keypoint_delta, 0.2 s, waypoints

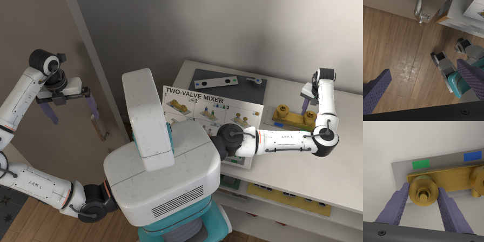R 476 1262 895, 1 100 1, -77 0 64, 54. L -426 894 671, 0 100 0, 100 0 10, 128. Base. Camera 1337, -6 81 58, 100 8 0

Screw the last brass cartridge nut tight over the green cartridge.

R500502498461501486530501511 L500500500 B500500500
